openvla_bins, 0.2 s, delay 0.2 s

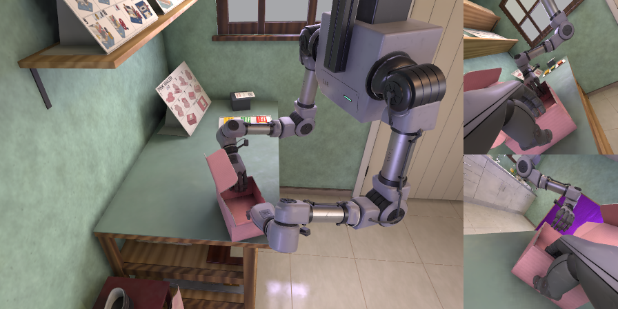R 38 130 1222, 10 93 37, 26 33 -91, 13, tips 15 38 122, 22 66 125, 5 67 125, -13 67 121, -32 67 109. L 108 226 1003, -8 53 84, 25 83 -50, 31, tips 15 -24 125, 22 -69 125, 5 -72 125, -13 -70 122, -33 -71 109. Base. Camera 1653, -4 -81 -58

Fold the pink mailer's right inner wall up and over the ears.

128 128 128 129 128 128 0 128 129 127 128 128 128 128 128 128 128 128 128 128 127 128 128 128 128 128 128 128 44 128 128 128 129 127 128 128 129 128 128 128 128 128 128 128 128 128 128
